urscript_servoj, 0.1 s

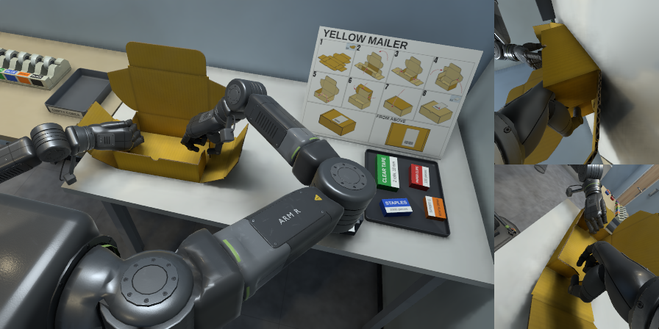R joints 79 42 -81 89 107 -64 -52, 487 -115 62, 1 0 -100, -3 100 0, 10, tips 17 29 107, 17 64 108, 6 43 73, -10 40 63, -22 40 57. L joints 29 40 -44 114 28 -35 -52, 526 105 41, 88 3 -47, -3 100 0, 0, tips 17 -37 108, 19 -50 108, 6 -45 63, -10 -43 56, -22 -42 51. Torso joints 254. Base. Camera -53 -335 712, 63 12 -77, 22 -97 3
servoj([1.3841, 0.7249, -1.4145, 1.5535, 1.8704, -1.1096, -0.9145]) # right
rq_move(230) # right
set_thumb([0.017, 0.029, 0.107]) # right
set_index([0.017, 0.064, 0.108]) # right
set_middle([0.006, 0.043, 0.073]) # right
set_ring([-0.010, 0.040, 0.063]) # right
set_little([-0.022, 0.040, 0.057]) # right
servoj([0.5077, 0.7017, -0.7689, 1.9971, 0.4926, -0.6062, -0.9163]) # left
rq_move(255) # left
set_thumb([0.017, -0.037, 0.108]) # left
set_index([0.019, -0.050, 0.108]) # left
set_middle([0.006, -0.045, 0.063]) # left
set_ring([-0.010, -0.043, 0.056]) # left
set_little([-0.022, -0.042, 0.051]) # left
set_torso([0.254])
set_base([0.000, 0.000, 0.0000])

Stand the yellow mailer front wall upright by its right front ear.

servoj([1.4281, 0.7417, -1.3801, 1.5493, 1.8950, -1.1681, -0.9240]) # right
rq_move(217) # right
set_thumb([0.017, 0.024, 0.107]) # right
set_index([0.017, 0.069, 0.108]) # right
set_middle([0.006, 0.043, 0.074]) # right
set_ring([-0.010, 0.040, 0.065]) # right
servoj([0.4834, 0.6972, -0.7657, 1.9891, 0.4593, -0.5750, -0.9234]) # left
rq_move(254) # left
set_thumb([0.020, -0.057, 0.094]) # left
set_index([0.023, -0.033, 0.094]) # left
set_middle([0.006, -0.044, 0.063]) # left
set_ring([-0.010, -0.042, 0.056]) # left
